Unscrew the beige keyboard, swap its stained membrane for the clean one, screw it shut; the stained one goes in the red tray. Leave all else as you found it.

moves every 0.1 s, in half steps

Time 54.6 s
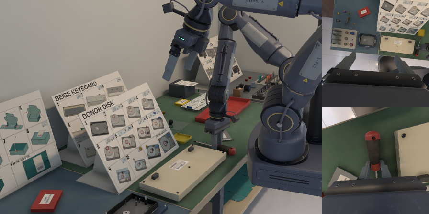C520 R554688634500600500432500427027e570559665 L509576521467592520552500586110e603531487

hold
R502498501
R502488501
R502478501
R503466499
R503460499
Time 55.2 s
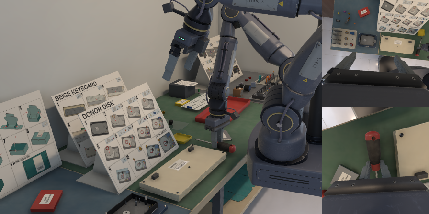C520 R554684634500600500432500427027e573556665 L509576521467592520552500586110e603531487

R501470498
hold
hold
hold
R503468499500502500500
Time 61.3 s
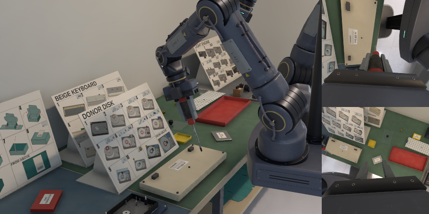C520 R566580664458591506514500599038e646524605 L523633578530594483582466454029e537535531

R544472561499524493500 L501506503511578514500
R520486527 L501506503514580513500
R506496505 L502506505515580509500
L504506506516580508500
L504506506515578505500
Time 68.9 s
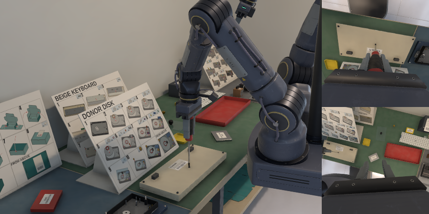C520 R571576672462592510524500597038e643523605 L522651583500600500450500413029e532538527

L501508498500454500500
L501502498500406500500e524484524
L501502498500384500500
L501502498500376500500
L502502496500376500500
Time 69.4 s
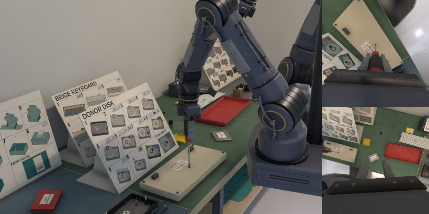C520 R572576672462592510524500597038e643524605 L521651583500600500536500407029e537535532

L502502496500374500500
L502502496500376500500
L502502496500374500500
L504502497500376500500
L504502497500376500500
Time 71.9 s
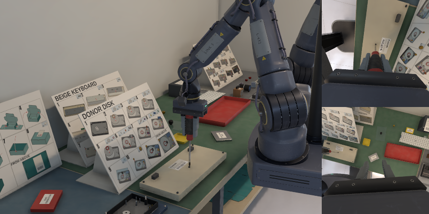C520 R572576672462592510524500597038e643524605 L522650583500600500415500553029e569531563

L500498496500616500500
L502498496500622500500
L502498496500624500500
L502498496500624500500
L501498498500620500500
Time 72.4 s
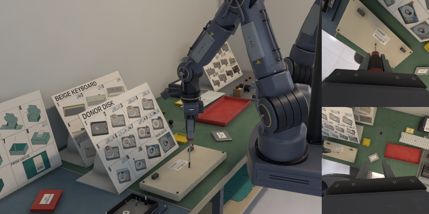C520 R572576672462592510524500597038e643524605 L522650583500600500511500599029e559529552

L501498498500620500500
L499498497500620500500
L499500497500622500500
L499500497500622500500
L501498498500622500500
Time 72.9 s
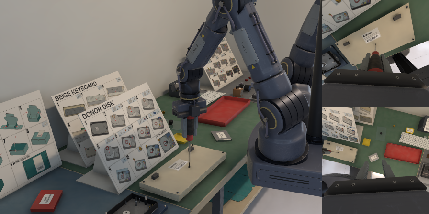C520 R571576672462592510524500597038e643524605 L522650582500600500594500534029e549530542

L501498498500620500500
L500498500499622502500e475508477
L500498500499622502500
L502498501500620500500
L500498500500622500500
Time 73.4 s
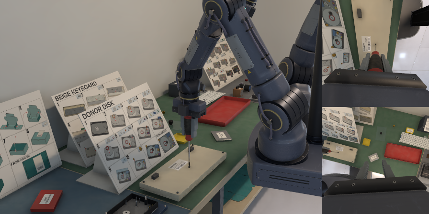C520 R572576672462592510524500597038e643524605 L522650583499600500571501430029e542532535

L500500500500620500500
L503500499500620500500
L504498500500622500500
L503498499500620500500e480512482
L502500501500612500500
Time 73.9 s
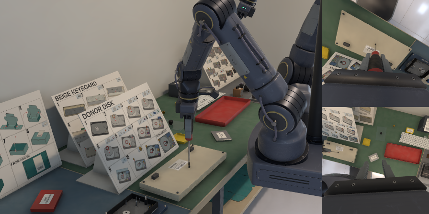C520 R571576672462592510524500597038e643524605 L521650583500600500480500402029e535536529

L502504501500574500500
L503510499500520500500
L502508496500454500500
L502504496499404502500
L502502496499382502500
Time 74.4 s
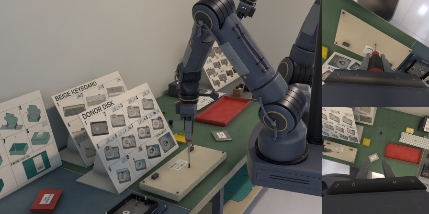C520 R572576672462592510524500597038e643524605 L522651583500600500492500400029e534536530

L502502496500376500500
L502502496500374500500
L502502496500378500500
L502502496500376500500
L502502496500376500500
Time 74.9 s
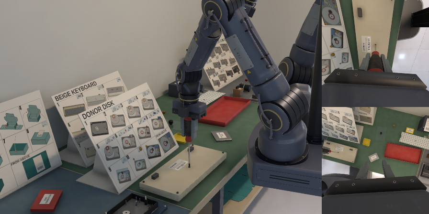C520 R572576672462592510524500597038e643524605 L522651583500600500586501449029e541533536

L504502497500376500500
L504502497500376500500e536490537
L504502497500376500500
L503502499500374500500
L503502499500376500500
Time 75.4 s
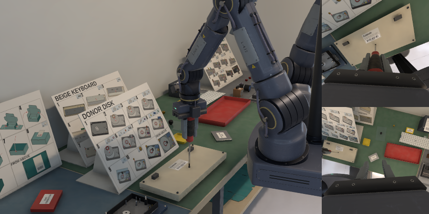C520 R572576672462592510524500597038e643524605 L522651583499600500583500556029e550530544

L503502499500374500500
L503502499500378500500
L503502499500374500500
L503502499500376500500
L503502499500376500500
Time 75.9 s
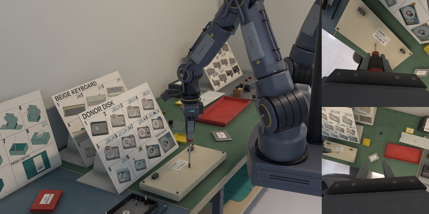C520 R572576672462592510524500597038e643524605 L522651583500600500486500599029e559530553

L502502501500378500500
L502502501500376500500e542510551
L502502501500374500500
L500502500500384500500
L501502498500426500500
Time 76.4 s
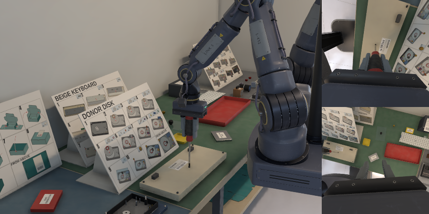C520 R572576672462592510524500597038e643524605 L522651583500600500410500543029e569532564

L501502498502468501500
hold
L501502498500498500500
hold
hold
L501496498
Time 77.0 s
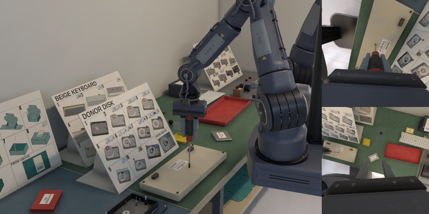C520 R572576672462592510524500597038e643524605 L522651583500600500405500531029e570533566

L501490498500508500500
L503490499500550500500
L503494499499594502500
L502498496500614500500
L502498496500620500500
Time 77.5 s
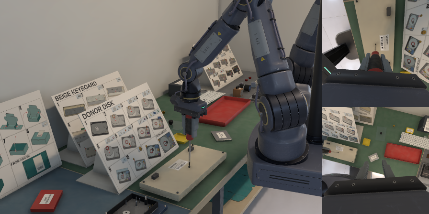C520 R572576672462592510524500597038e643524605 L522650583500600500437500578029e566530559

L500498496500622500500
L502498496500620500500
L501498498500622500500
L499498497500622500500
L499498497500618500500
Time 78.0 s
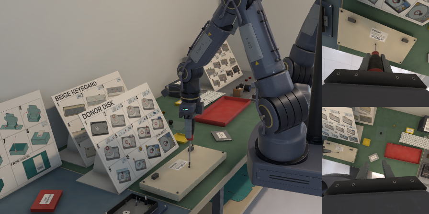C520 R572576672462592510524500597038e643524605 L522650583500600500543500590029e555529548

L499500497500620500500
L501500498499620502500e474504475
L501498498499620502500
L501498498500620500500
L498498499500622500500
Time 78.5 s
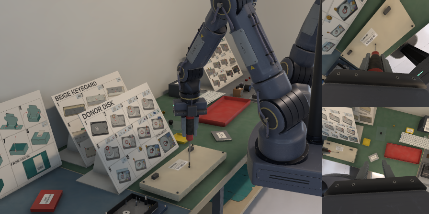C520 R572576672462592510524500597038e643524605 L522650583500600500600500500029e547530539

L500498500500620500500
L502498501499624502500
L502498501499620502500
L503500499500620500500
L503500499498620499500e476512480
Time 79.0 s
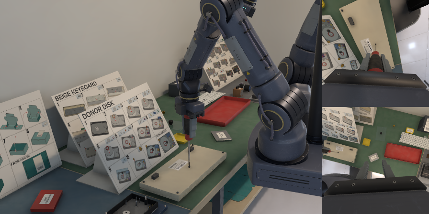C520 R572576672462592510524500597038e643524605 L522650583499600500545501410029e539533532

L502498501500622500500
L502498501500622500500
L503500499500614500500
L503504499500572500500
L503510499500518500500
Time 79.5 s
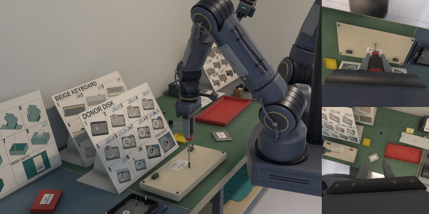C520 R571576672462592510524500597038e643524605 L522650583500600500451500413029e533537528

L501508498500454500500
L501502498500404500500
L502502496500380500500
L502502496500376500500
L502502496500376500500e532482531
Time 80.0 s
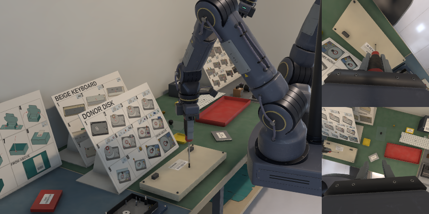C520 R572576672462592510524500597038e643524605 L521651583500600500525500403029e537535532

L502502496500376500500
L504502497500376500500
L504502497500376500500
L504502497500376500500
L504502497500374500500
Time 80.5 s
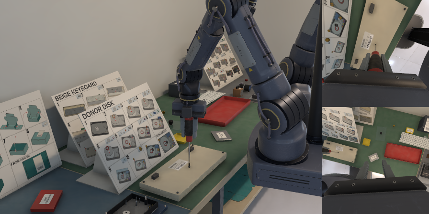C520 R572576672462592510524500597038e643524605 L522651583499600500598501481029e545531539

L504502497500376500500
L503502499500378500500
L503502499500376500500
L503502499500376500500
L503502499500374500500e540498543
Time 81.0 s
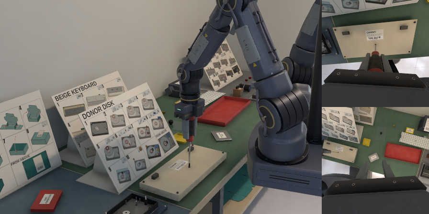C520 R572576672462592510524500597038e643524605 L522651583499600500560500580029e553529547

L503502499500374500500
L503502499500374500500
L503502499500376500500
L502502501500374500500
L502502501500376500500
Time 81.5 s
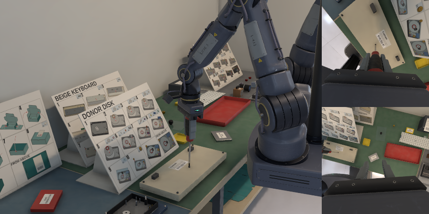C520 R572576672462592510524500597038e643524605 L522651583500600500454500589029e563530558

L500502500500374500500
L500502500500384500500
L501502498500426500500
L503502499499470502500
hold
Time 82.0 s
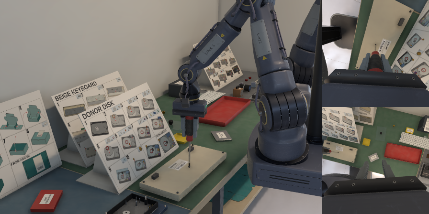C520 R572576672462592510524500597038e643524605 L522651583500600500405500531029e570533566

L501502498
L499500497
L501496498
L501490498500508500500
L502490496500550500500
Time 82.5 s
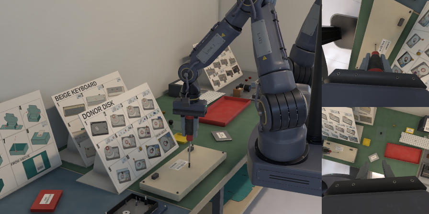C520 R572576672462592510524500597038e643524605 L522650583499600500406500533029e571532566

L502494496500594500500e474486466
L502498496500618500500
L502498496500622500500
L501498498500622500500
L501498498500620500500
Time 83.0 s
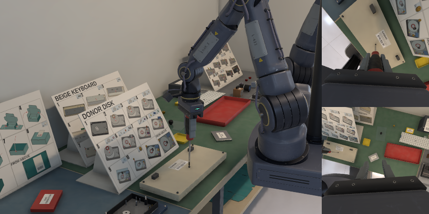C520 R572576672462592510524500597038e643524605 L522649583499600500477500597029e562529555

L501498498500620500500
L500498496500620500500
L500500496500622500500
L499500497500622500500
L500498500500620500500
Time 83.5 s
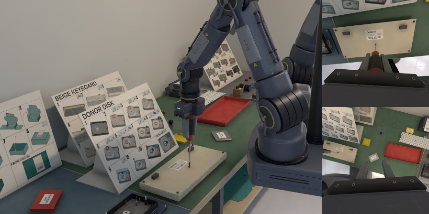C520 R572576672462592510524500597038e643524605 L522650582500600500578500563029e552529544

L500498500499620502500e474506475
L501498498499620502500
L501498498500622500500
L500498500500620500500
L500500500499620502500
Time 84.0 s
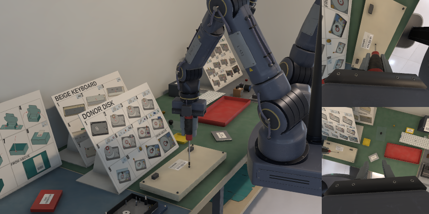C520 R571576672462592510524500597038e643524605 L522649583500600501590501457029e544531537

L502498501499620502500
L503498499498624499500
L501498498498622499500e476512480
L502500501500620500500
L504500502500624500500
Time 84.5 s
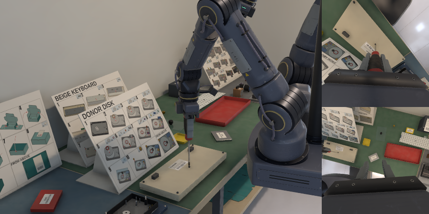C520 R571576672462592510524500597038e643524605 L521649583500600500502500400029e537535531

L503500499500616500500
L501504498500572500500
L503508499500516500500
L503506499502454501500
L502504496500406500500
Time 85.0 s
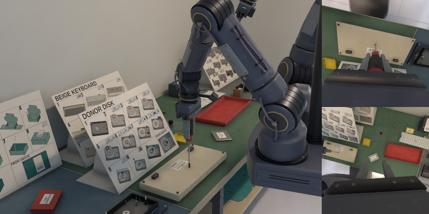C520 R571576672462592510524500597038e643524605 L522651583500600500462500408029e534537529

L502502496500382500500
L502502496500376500500
L502502496500376500500e532484531
L502502496500378500500
L504502497500378500500
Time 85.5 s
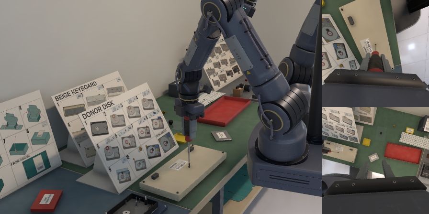C520 R572576672462592510524500597038e643524605 L521651583500600500564501424029e541533535

L504502497500374500500
L504502497500374500500
L503502499500376500500
L503502499500376500500
L503502499500378500500
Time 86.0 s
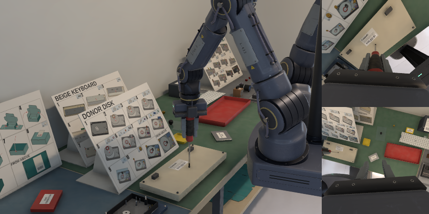C520 R572576672462592510524500597038e643524605 L522651583499600500597501526029e549530543

L504502497502378501500
L503502499502378501500e537496539
L503502499501376498500
L502502501501376498500
L503502499500376500500
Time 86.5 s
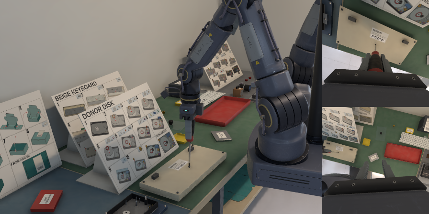C520 R572576672462592510524500597038e643524605 L522651583500600500529500596029e558529552

L502502501500378500500
L502502501500376500500
L502502501500376500500
L500502500500376500500e544516552
L500502500500384500500
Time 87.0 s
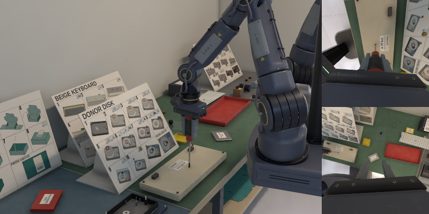C520 R572576672462592510524500597038e643524605 L522651583500600500427500568029e568532563

L501502498500426500500
L503502499
hold
hold
L501496498
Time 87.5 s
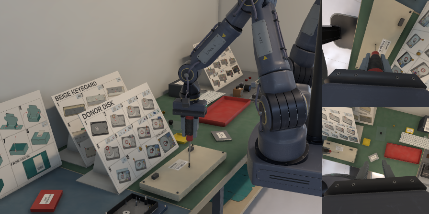C520 R572576672462592510524500597038e643524605 L522651583500600500405500531029e572533567

L501490498500508500500
L501490498500548500500
L504494497500594500500
L502498496500616500500
L502498496500622500500
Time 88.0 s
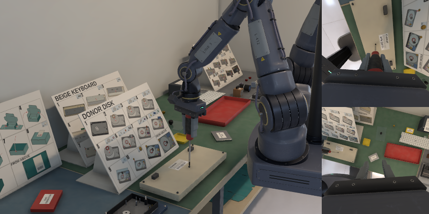C520 R572576672462592510524500597038e643524605 L522649583500600500445500584029e567530560

L502498496500622500500
L501498498500622500500
L499498497500622500500
L499498497500622500500
L502500496500620500500
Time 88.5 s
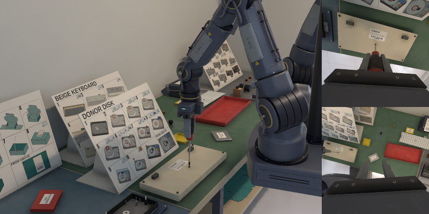C520 R572576672462592510524500597038e643524605 L522649583500600500552500585029e556529549

L502500496500622500500e472502471
L499498497499620502500
L500498500499620502500
L500498500500622500500
L501498498500624500500
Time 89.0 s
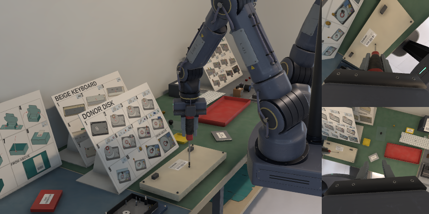C520 R572576672462592510524500597038e643524605 L522649583500600500600500490029e548530541

L500498500500622500500
L501500498500622500500
L500500500500622500500
L502498501500622500500
L502498501499622502500
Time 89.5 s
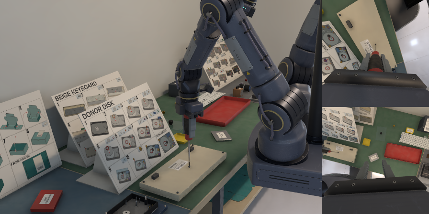C520 R571576672462592510524500597038e643524605 L521649583500600500534500406029e540533533

L502498501499624502500e478512481
L503498499500622500500
L503500499500614500500
L503506499500570500500
L503510499500518500500
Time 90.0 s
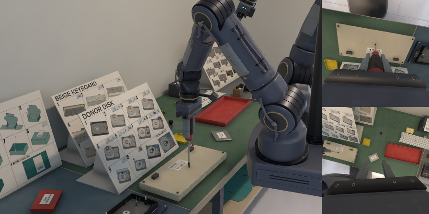C520 R571576672462592510524500597038e643524605 L522650583500600500450500413029e534537528

L503506499500454500500
L501504498500404500500
L502502496500380500500
L502502496500378500500e530482530
L502502496500376500500
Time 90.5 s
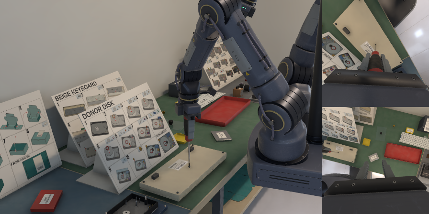C520 R572576672462592510524500597038e643524605 L521651583500600500526500403029e539534533

L502502496500376500500
L504502497500374500500
L504502497500376500500
L504502497500376500500
L504502497500376500500
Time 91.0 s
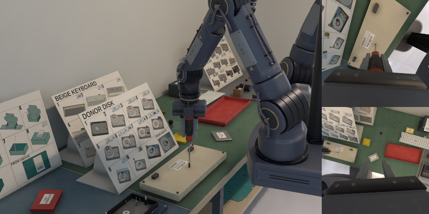C520 R572576672462592510524500597038e643524605 L522650583499600500600501492029e546531540

L504502497500374500500
L503502499500376500500
L503502499500378500500e537496539
L503502499500376500500
L503502499500376500500
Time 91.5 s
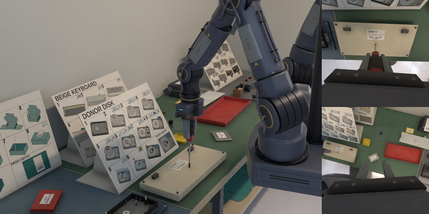C520 R572576672462592510524500597038e643524605 L522650583499600500560500580029e555529549

L503502499500376500500
L502502501502376501500
L502502501502376501500
L500502500500376500500e541510550
L500502500500376500500
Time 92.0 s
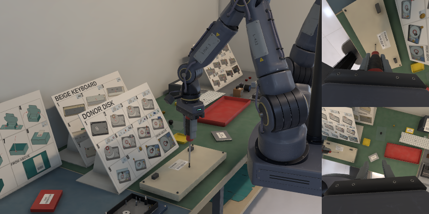C520 R572576672462592510524500597038e643524605 L522650583500600500444500583029e565530559

L500502500500378500500
L500502500502384501500
L501502498502426501500
L501500498500470500500
hold
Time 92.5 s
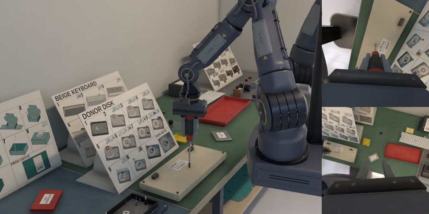C520 R572576672462592510524500597038e643524605 L522650583500600500405500531029e572533567

hold
L501488498
L501476498499506502500
L501472494499544502500
L498478486500586500500
